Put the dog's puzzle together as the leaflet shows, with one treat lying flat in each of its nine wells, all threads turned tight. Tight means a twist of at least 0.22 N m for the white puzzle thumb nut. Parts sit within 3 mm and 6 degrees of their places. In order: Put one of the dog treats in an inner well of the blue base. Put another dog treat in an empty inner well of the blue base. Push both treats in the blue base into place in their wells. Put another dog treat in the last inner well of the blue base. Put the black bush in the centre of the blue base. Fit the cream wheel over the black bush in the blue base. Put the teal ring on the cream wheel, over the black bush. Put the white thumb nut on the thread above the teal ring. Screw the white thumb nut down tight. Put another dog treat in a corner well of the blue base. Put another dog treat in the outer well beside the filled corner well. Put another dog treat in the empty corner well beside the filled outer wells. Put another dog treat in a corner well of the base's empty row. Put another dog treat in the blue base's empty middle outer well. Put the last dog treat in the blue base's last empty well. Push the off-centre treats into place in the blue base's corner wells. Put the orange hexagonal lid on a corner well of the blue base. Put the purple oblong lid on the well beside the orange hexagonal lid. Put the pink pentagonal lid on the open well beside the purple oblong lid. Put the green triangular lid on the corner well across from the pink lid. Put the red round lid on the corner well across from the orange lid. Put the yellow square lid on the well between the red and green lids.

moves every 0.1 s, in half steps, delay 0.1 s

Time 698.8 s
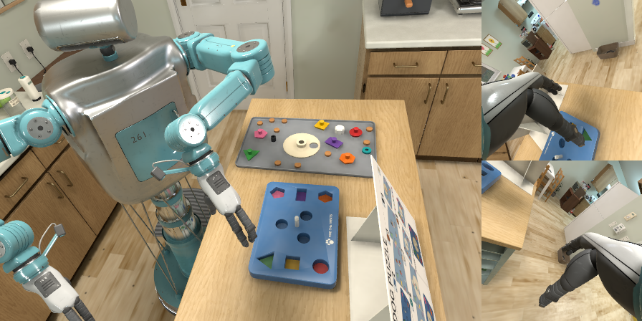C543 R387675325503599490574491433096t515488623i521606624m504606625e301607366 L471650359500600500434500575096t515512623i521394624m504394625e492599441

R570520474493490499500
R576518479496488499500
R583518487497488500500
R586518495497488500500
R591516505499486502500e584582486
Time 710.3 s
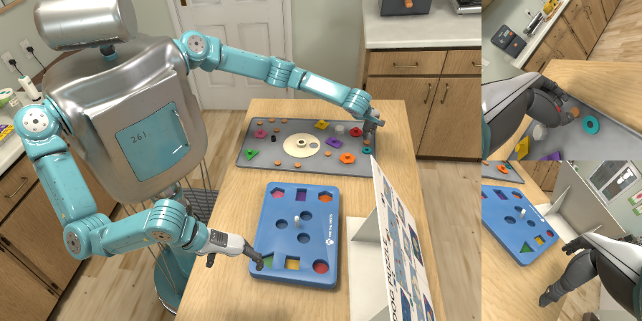C543 R469679353500600500600500495096t515488623i521606624m504606625e382661368 L586707488500600500438500421025t515473624i524433626m506433625e511646509

L496540502503500497500
L496542502
L499528502
L498518499
L500512500
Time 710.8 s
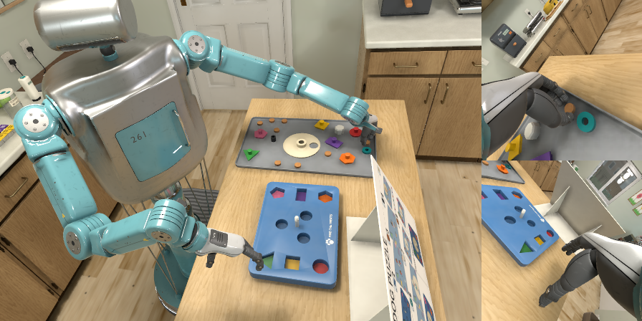C543 R469679353500600500600500495096t515488623i521606624m504606625e382661368 L586714488501600501438502421025t515473624i524433626m506433625e510649507

hold
L500506500
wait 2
Lt500495500i500506500m500505500
L500502500
Li500506500m500505500
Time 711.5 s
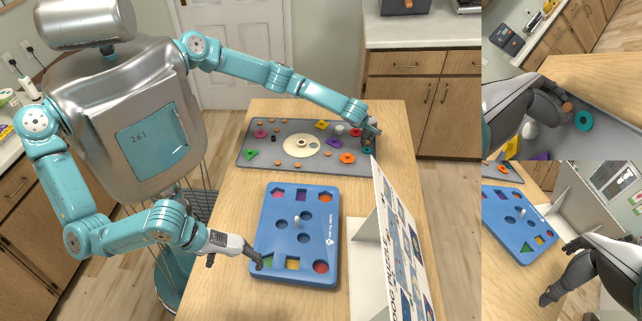C543 R469679353500600500600500495096t515488623i521606624m504606625e382661368 L586715488501600501438501421024t515473624i524434626m506434625e510649507

Li500504500m500505500
Lt501500500i500501500m501505500
Lm501505500
Lt501497499i500503499m500501499
Lt501492498i499506498m500502498
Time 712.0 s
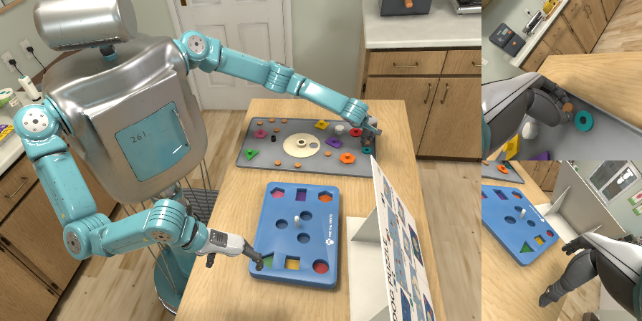C543 R469679353500600500600500495096t515488623i521606624m504606625e382661368 L586715488501600501438501421017t515472625i524438626m507441626e510649507

Lt501486497i499508498m499504498
L500500500t502484496i498508498m499506498
L500488500
L495476496502502501500i498509497e505486517
L481468479500510500500
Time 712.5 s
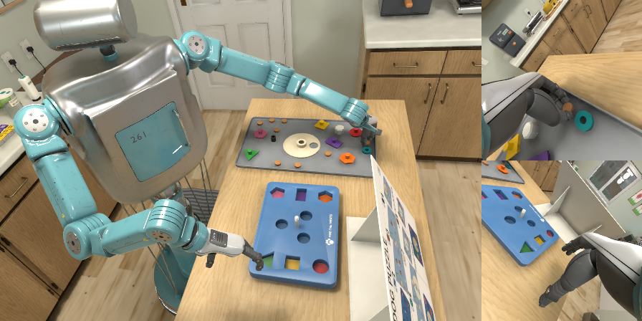C543 R469679353500600500600500495096t515488623i521606624m504606625e382661368 L586714488501600501438502421014t515470624i524439626m506442625e510649507

L466468459500518500500
L450472441500524500500
L440476428500528503500
L435480419500532503500
L433484417499534502500
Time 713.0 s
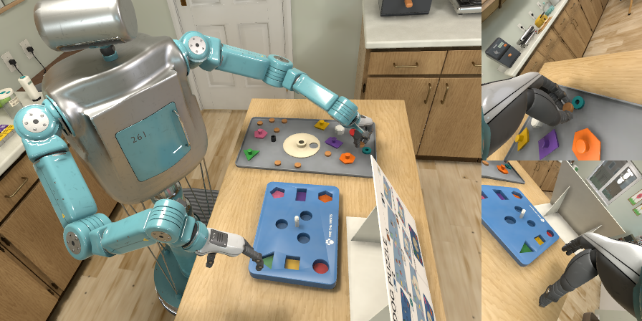C543 R469679353500600500600500495096t515488623i521606624m504606625e382661368 L576707476501600501426502433014t515470625i524439626m506442625e510648514

L432486416499534502500
L430490418500534503500e500506484
L430492415500534503500
L432492416499534502500
L432494416499534502500
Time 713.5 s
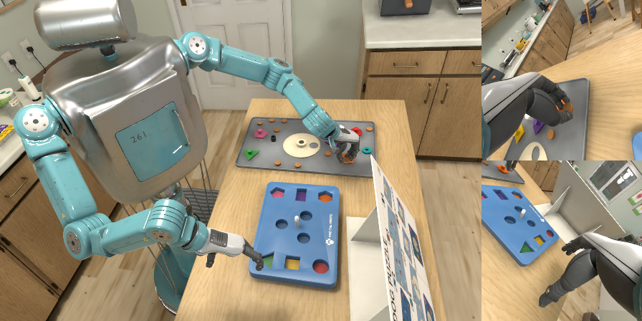C543 R469679353500600500600500495096t515488623i521606624m504606625e382661368 L557703453501600501409501459014t515470625i524439626m506442625e509650512

L430494418500532500500
L430496418500534500500
L432498416499534502500e495512455
L432502416499534502500e494510451
L432502416499534502500e490514448
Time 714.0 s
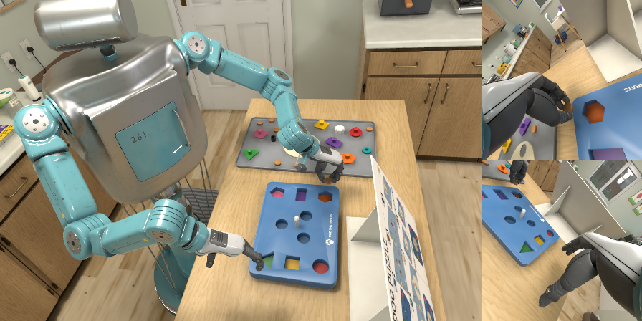C543 R469679353500600500600500495096t515488623i521606624m504606625e382661368 L539702431501600501401501489014t515470625i524439626m506442625e507655501

L432506419499532502500e488514449
L435510424500530500500
L448516437500526500500
L461522453499520502500
L477524474499512502500
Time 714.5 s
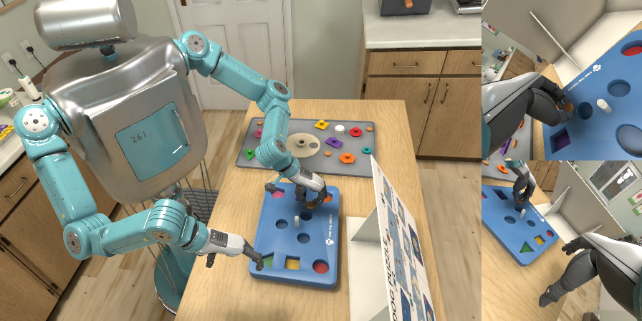C543 R469679353500600500600500495096t515488623i521606624m504606625e382661368 L522704411501600501402501518014t515470625i524439626m506442625e504658488

L491526492
L500516500t501486496
L502506501
hold
hold
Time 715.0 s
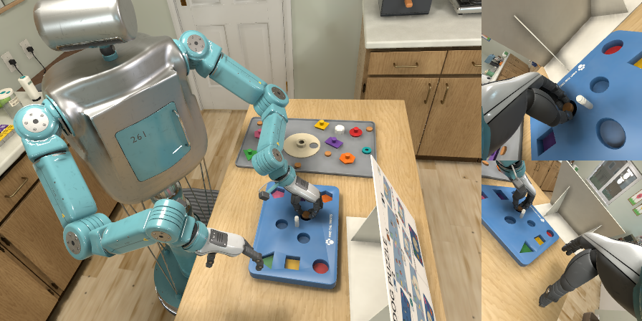C543 R469679353500600500600500495096t515488623i521606624m504606625e382661368 L519708407500600500403500523014t514470624i524439626m506442625e502660486

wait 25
L503502500
hold
hold
hold
hold
hold
hold
hold
hold
hold
hold
hold
hold
hold
hold
hold
hold
hold
Lt503485496m501504498
hold
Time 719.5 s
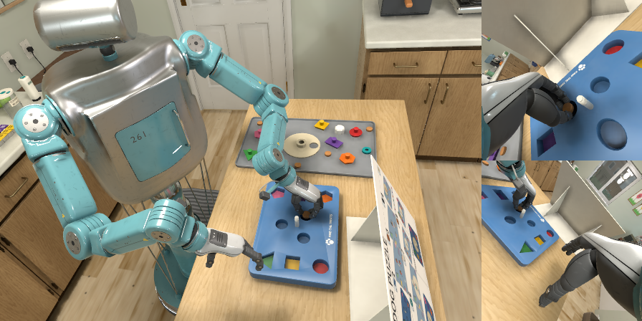C543 R469679353500600500600500495096t515488623i521606624m504606625e382661368 L520709407500600500403500523014t514470625i524440626m506442625e502660486

Lt503488497i499507498
Lt501495499i499503499m499502499
Lt499500500i500499500m499500500
Lt499501500m499499500
Lt499502500i500498500m500498500
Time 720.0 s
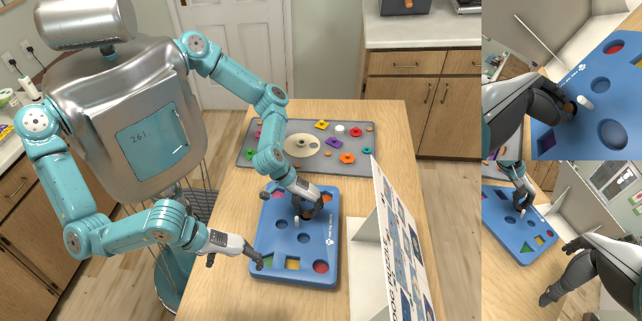C543 R469679353500600500600500495096t515488623i521606624m504606625e382661368 L520709407500600500403500523015t514471625i524440626m506442625e502660486

Lt500503500i500497500m500497500
Lt500505500i500494500m500494500
Lt501509500i500488500m500489500
Lt501510500i500488500
Lt501510500i499490500m501494500
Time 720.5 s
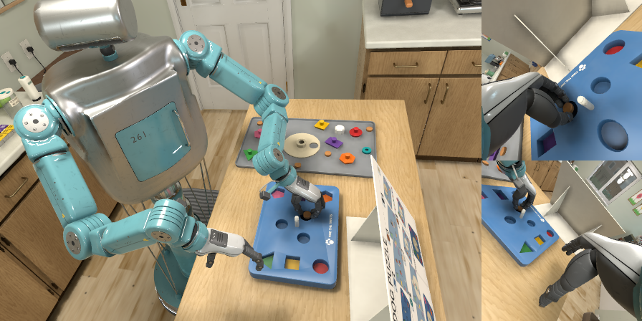C543 R469679353500600500600500495096t515488623i521606624m504606625e382661368 L520708407500600500403500523023t514473624i524434625m506435625e502660486

L499502502t501508500i500497500
L499488507i500502500
L500470516t500498500
L499462536t500493500i500501500m500502500
L499468564t500498500i500501500m499500500
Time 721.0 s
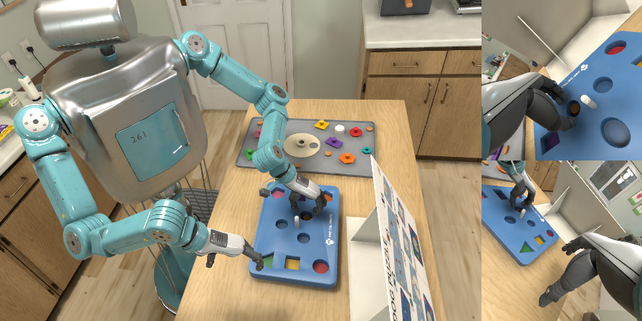C543 R469679353500600500600500495096t515488623i521606624m504606625e382661368 L520706409500600500403500523039t515483624i524428625m507430625e503659488

L502478587t500499500m500501500e520478583
L502484599t500495499i500504499m500502499e520472596
L499492605t500499500i499500500m501500500e512466603
L499496605t500494500i500502500m500502500e505460605
L501500607t500491499i500503500m500503499e502448602
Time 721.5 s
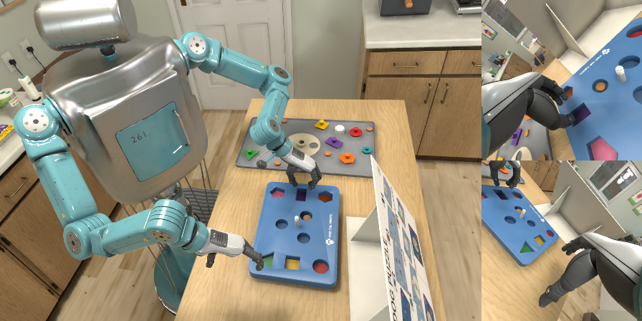C543 R469679353500600500600500495096t515488623i521606624m504606625e382661368 L520700431500600500403500523030t515476624i524430625m507431625e507653510

L501504607t500501500i501500500m500498500e500436601
L501510604t500503500i500499500
L500516598m500497501
L500526580
L499534558
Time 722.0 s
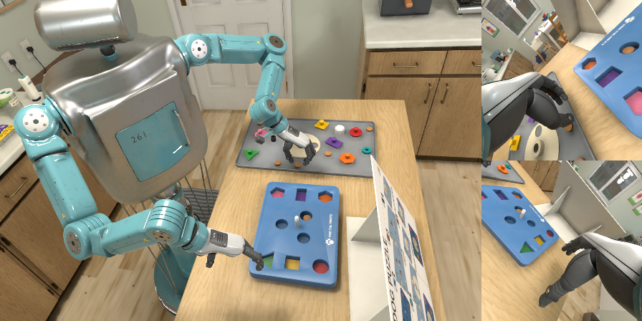C543 R469679353500600500600500495096t515488623i521606624m504606625e382661368 L520702459500600500403500523031t515476624i524430625m507430625e506636536

L499526533
L500512513
L502502501
hold
hold
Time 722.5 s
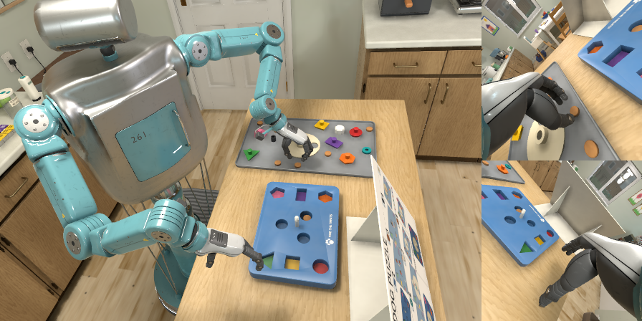C543 R469679353500600500600500495096t515488623i521606624m504606625e382661368 L520707467500600500403500523031t515476624i524430625m507430625e505630540

L503530500498500499500
L506556499498500496500
L503550500
L500526500
hold
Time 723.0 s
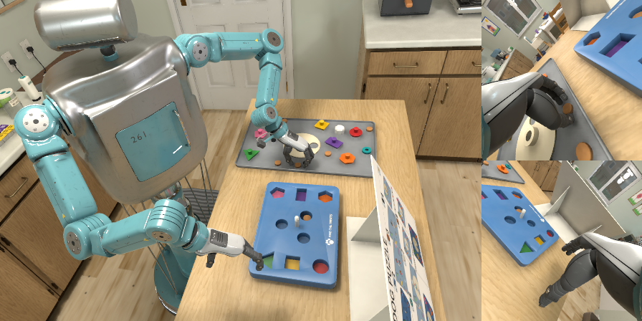C543 R469679353500600500600500495096t515488623i521606624m504606625e382661368 L520715467502600499403502523031t515476624i524430625m507430625e504636539

hold
Lt500501501
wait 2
Lt500496500i500504500m500505500
Lt500495500
Li500504500m500505500
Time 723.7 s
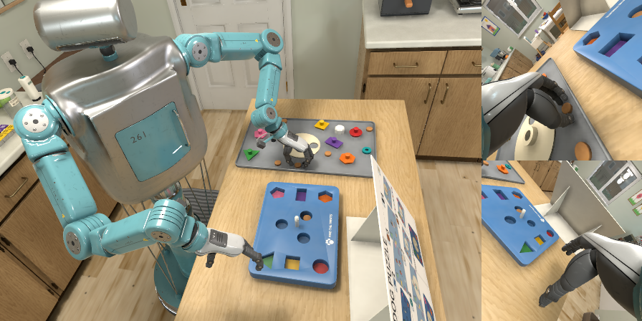C543 R469679353500600500600500495096t515488623i521606624m504606625e382661368 L520715467501600499403502523028t515475624i524432625m507432625e504636539

Lt500495500i500504500m500505500
Lt500494500i500504500m500505500
Li500504500m500505500
Lt500493499i500504500m500505500
Lt501492499i500504500m500505500
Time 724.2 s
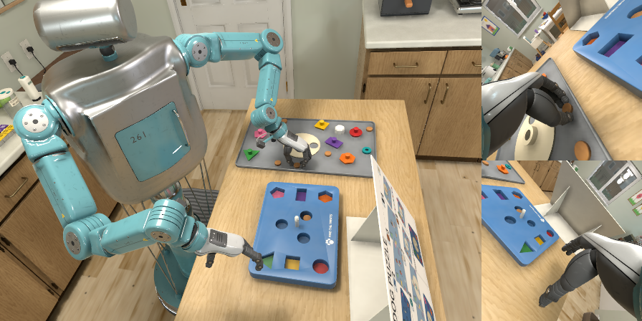C543 R468679353500600500600500495096t515488623i521606624m504606625e382661368 L520715467501600499403501523019t515473625i524438625m507439626e504636539

Lt501497499i500504500m500500499
Lt501496499i500499500m500502499
Lt501491498i500501499m500504498
L502506501t501486497i499503499m499507498
Lt501483495i499506498m499507497
hold
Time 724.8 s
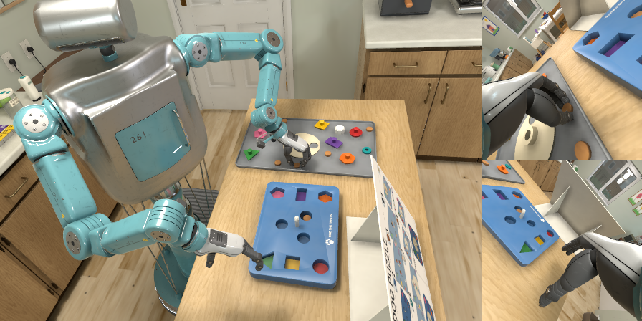C543 R469679353500600500600500495096t515488623i521606624m504606625e382661368 L520715467501600499403502523016t515471625i524440625m506441625e504636539

L503498500i499506498
L503484500t501485496
L501470486m500507497
L498460465
L494460441
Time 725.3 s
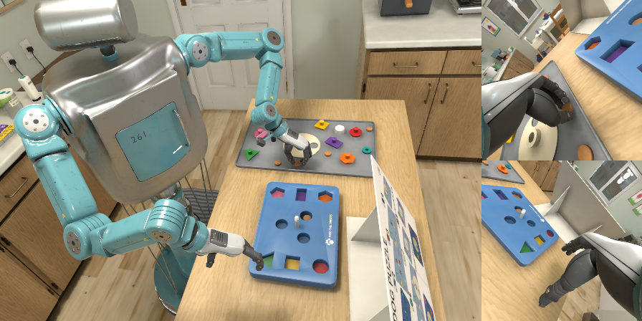C543 R469679353500600500600500495096t515488623i521606624m504606625e382661368 L520711465502600499403502523015t515470624i524440625m506441625e504635539

L495460421
L493464407502500501500e509560425
L493466401e509558409
L492470398e505554401
L492472396e502546396
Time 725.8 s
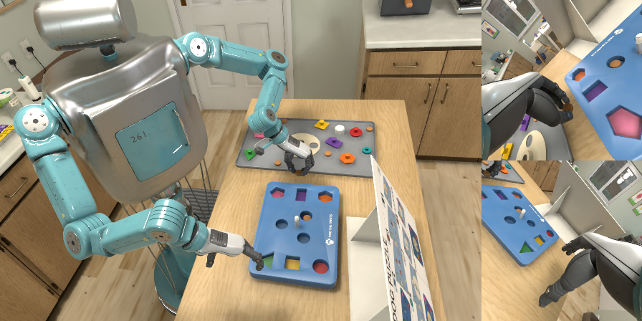C543 R469679353500600500600500495096t515488623i521606624m504606625e382661368 L519701442501600500403501523015t515470624i524440625m506441625e506648523

L492474396
L492478396
L492480396
L492482396
L492486396
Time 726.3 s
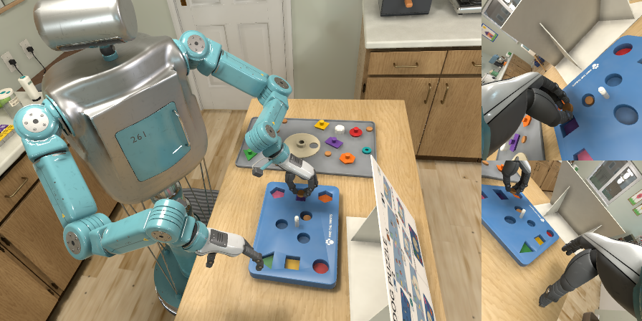C543 R469679353500600500600500495096t515488623i521606624m504606625e382661368 L517695414501600500403501523015t515470624i524440625m506441625e505657495

L491490394
L493502401499500502500e476488409
L494522415e472490426
L495544442e474502453
L499558473
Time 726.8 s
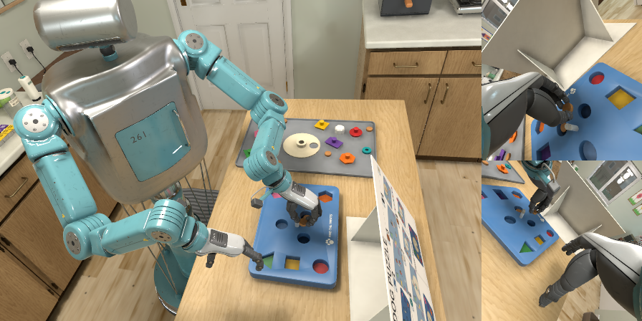C543 R469679353500600500600500495096t515488623i521606624m504606625e382661368 L515696389500600501403500523015t515470624i524440625m506441625e499655469

L501560496
L500550503
L499532502
L500514500
hold
